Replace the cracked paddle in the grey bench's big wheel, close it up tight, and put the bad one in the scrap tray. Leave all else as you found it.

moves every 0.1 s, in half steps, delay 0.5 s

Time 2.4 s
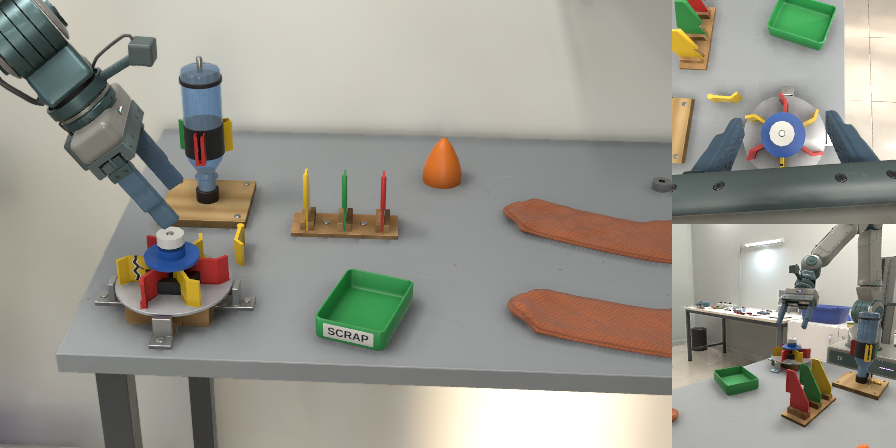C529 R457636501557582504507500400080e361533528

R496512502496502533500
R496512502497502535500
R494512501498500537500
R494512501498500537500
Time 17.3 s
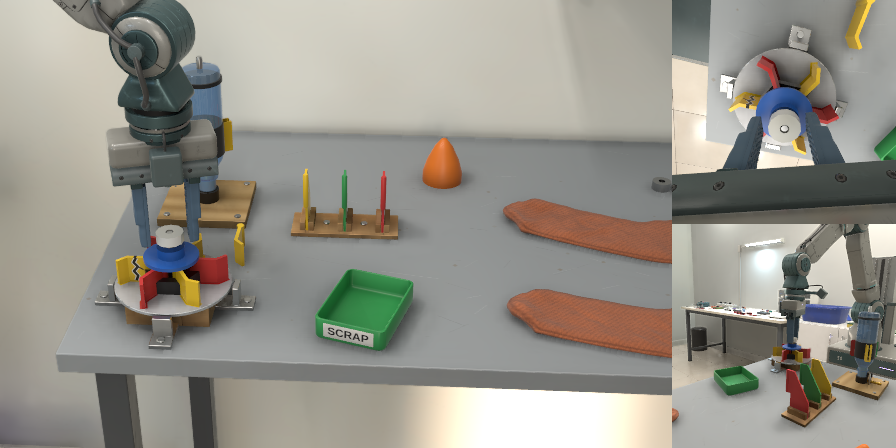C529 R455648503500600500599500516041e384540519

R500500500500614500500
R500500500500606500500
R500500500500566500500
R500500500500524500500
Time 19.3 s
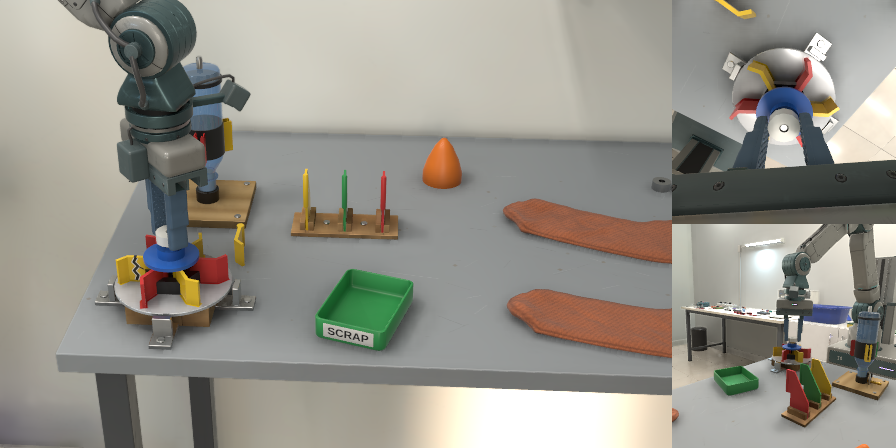C529 R455648503500600500565500424029e385540524

R498500501500386500500
R498500501498386501500
R498502501499386503500
R498502501499386503500
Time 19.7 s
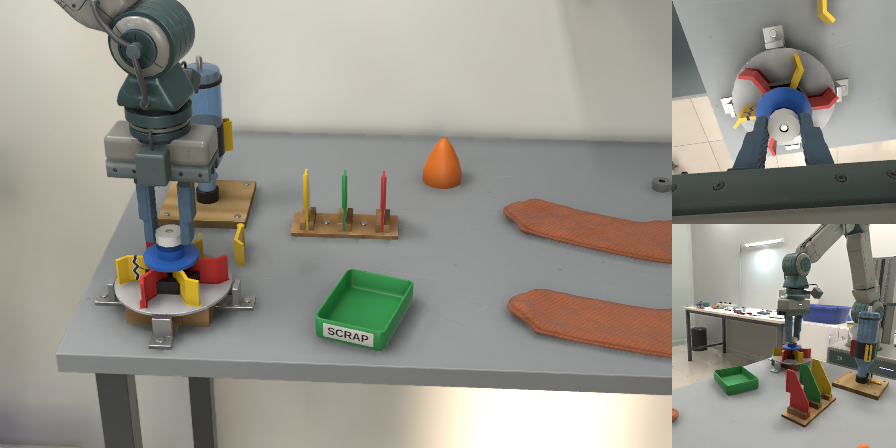C529 R455648503500600500599500487029e384540520

R498502501501388502500e495504476
R497502499500388500500
R497502499500386500500
R498502501498386501500
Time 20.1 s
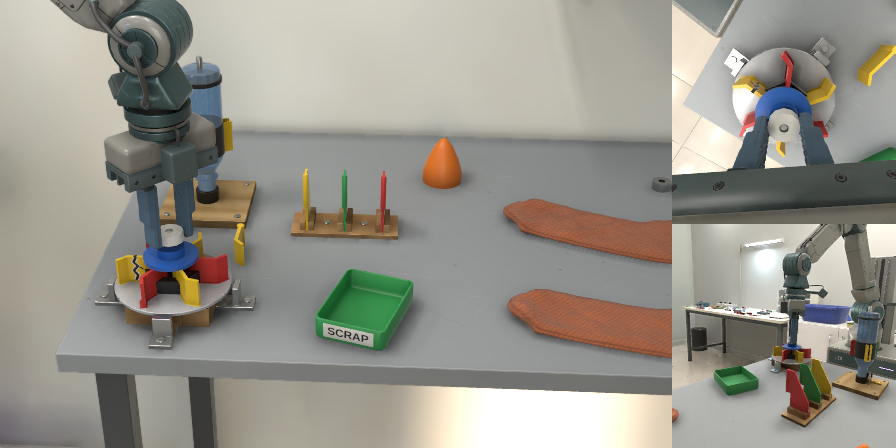C529 R455648503501600500569500572029e383540517

R498502501498388501500
R498502501498386501500
R497502499498386501500e497506470
R497502499498388501500
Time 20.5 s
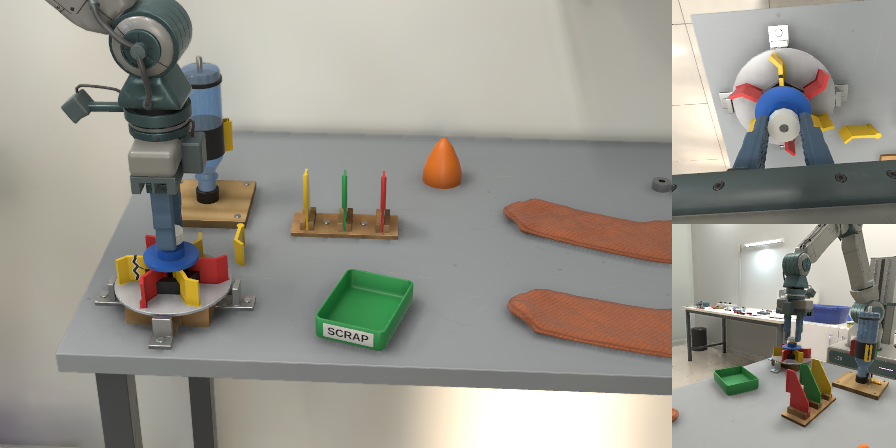C529 R455648503501600500493500600029e382540513

R497502499498388501500
R499502498498386501500
R499502498498386501500
R499502498498386501500
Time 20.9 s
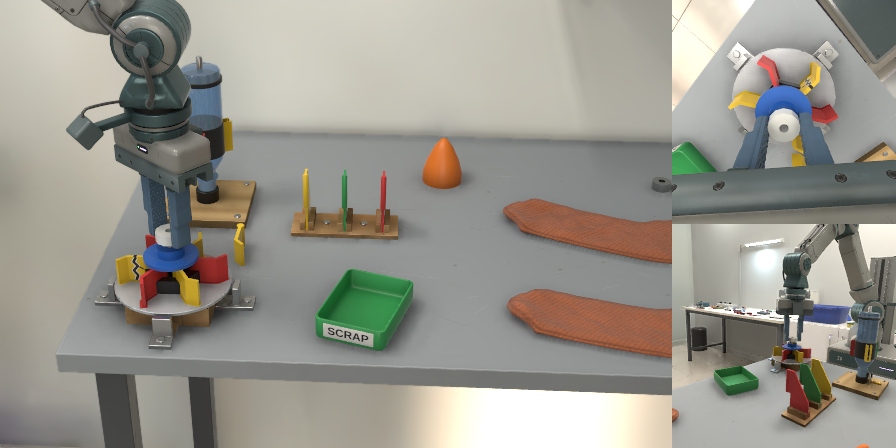C529 R455648503501600500421500562029e381541509

R499502498498394501512e495514462
R499502498500434500500
R500502500500476500500
hold
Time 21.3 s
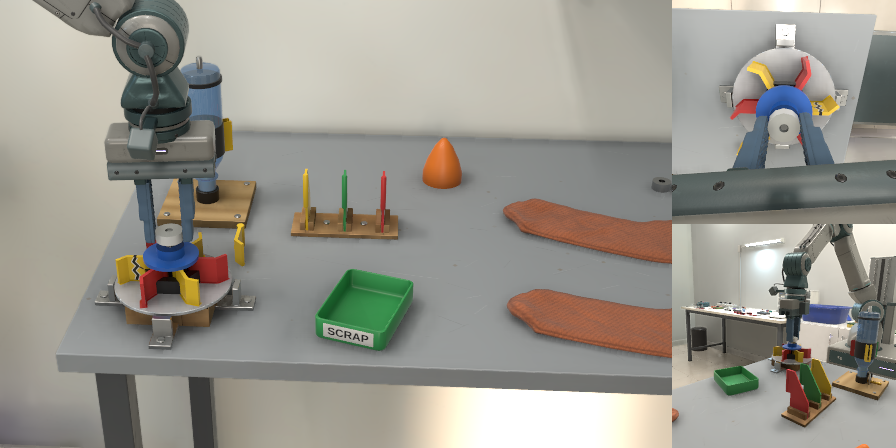C529 R455648503500600500400500494029e379542503

hold
hold
hold
R500500500500546500500
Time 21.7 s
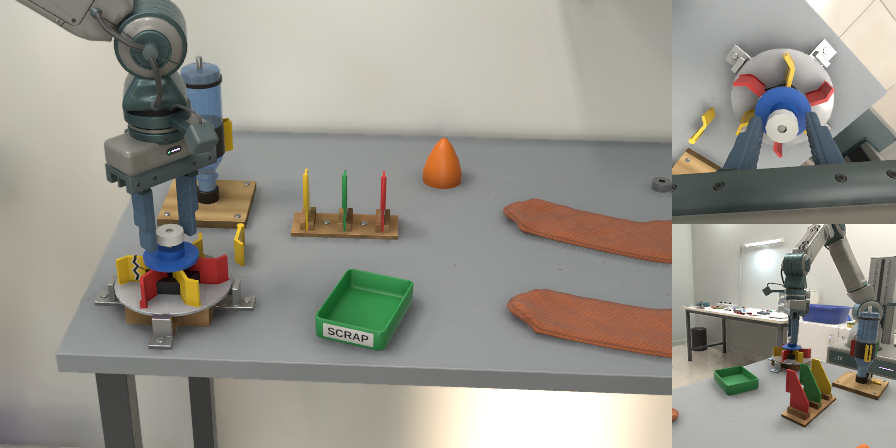C529 R454648503500600500429500430041e378545496

R500500500500592500500
R500498500500612500500
R500500500500614500500
R500500500499614498500
R500500500499612498500
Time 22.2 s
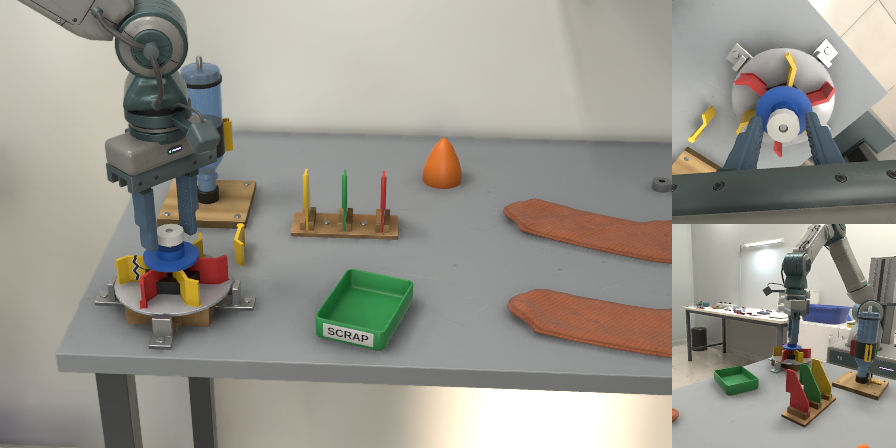C529 R455648503500600500429500430041e378545496

R498498501500612500500
R500500500500612500500
R500500500500614500500
R500500500502614499500
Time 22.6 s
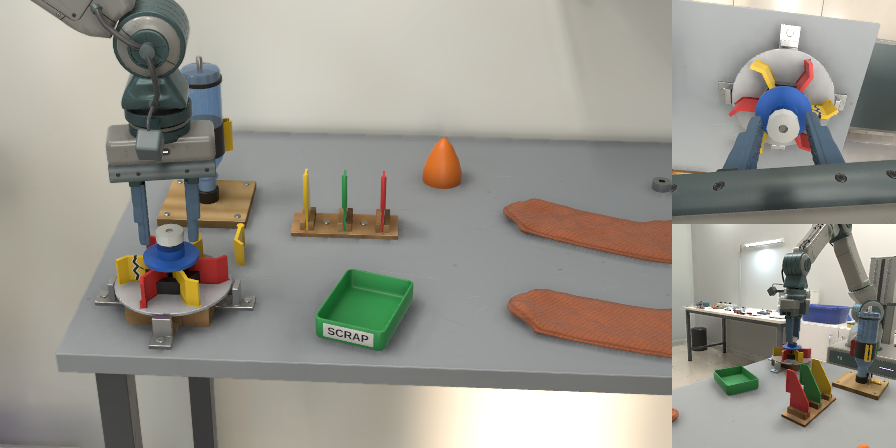C529 R455648503500600500400500497041e380542503

R500500500502612499500
R500500500500612500500e504498513
R500500500500614500500
R499500498500614500500
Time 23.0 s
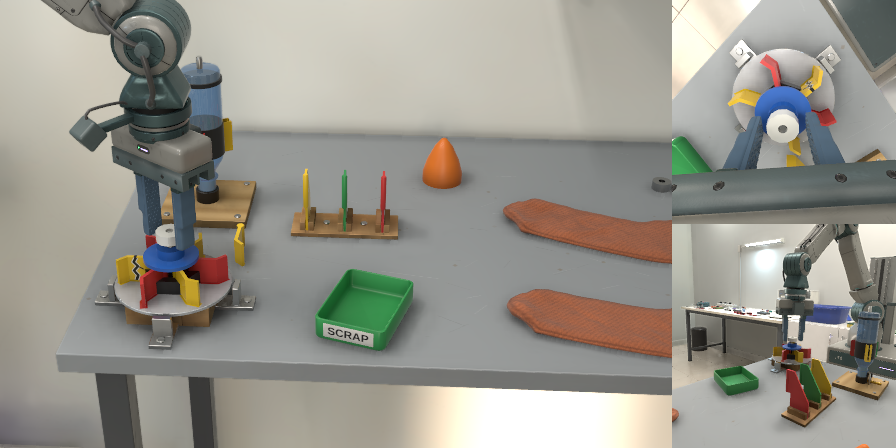C529 R455648503500600500423500564041e381541509

R500500500500612500500
R500500500500612500500
R500498500500614500500
R500498500500614500500
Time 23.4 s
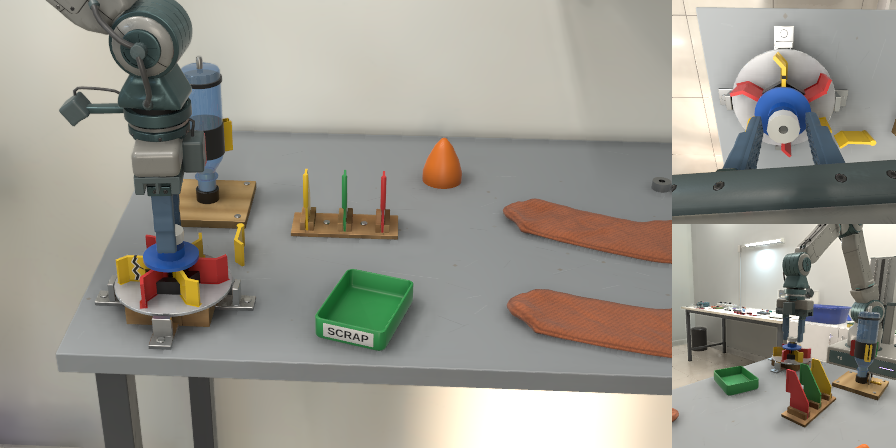C529 R455648503500600500506500600041e382540513

R500500500500612500500
R500500500499612498500
R500500500499614498500
R500500500500614500500e503500510
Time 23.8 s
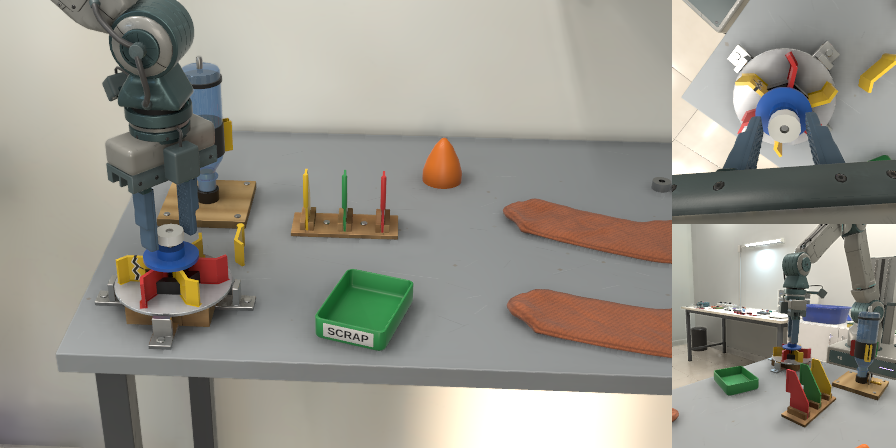C529 R455648503500600500578500563041e383540517

R500500500500612500500
R500500500500612500500
R500498500499614498500
R500500500500606500500
